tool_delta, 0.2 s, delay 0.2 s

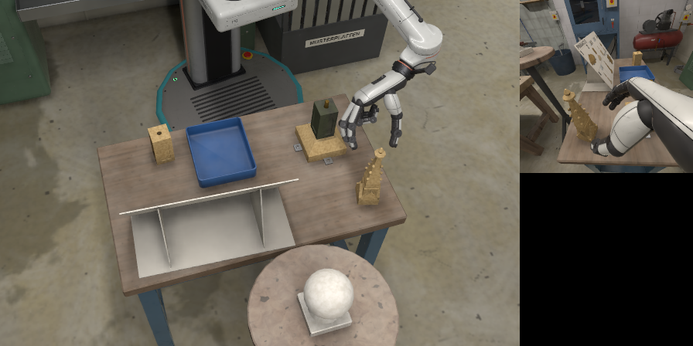R 334 1275 972, 4 77 -64, -100 2 -4, 88, tips 21 12 177, 34 121 178, 9 121 178, -14 56 91, -31 55 84. Base. Camera 1420, 2 83 56, 100 -2 0

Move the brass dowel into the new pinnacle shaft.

R507528412498497499499t500500500i500500500m500500500r500501502l500500500
